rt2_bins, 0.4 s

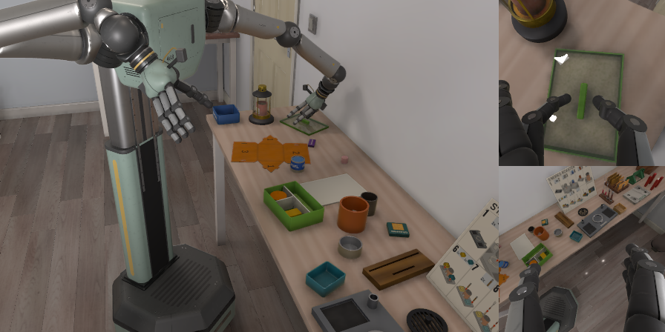R 462 -375 495, 65 20 -73, 24 -97 -5, 126, tips 0 -75 145, 23 74 147, 0 74 147, -23 74 147. L 293 704 41, -48 4 -88, 28 95 -11, 33, tips 0 26 145, 23 -102 129, 0 -24 146, -23 -102 129. Base. Camera 1017 -1109 903, -42 75 -51, 87 50 1

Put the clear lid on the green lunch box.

0 128 127 128 128 128 128 0 128 128 128 128 128 128 128 128 128 128 128 128 128 128 120 128 128 128 190 128 128 128 128 128 128 128 128 128 128 128 128 128 128 128
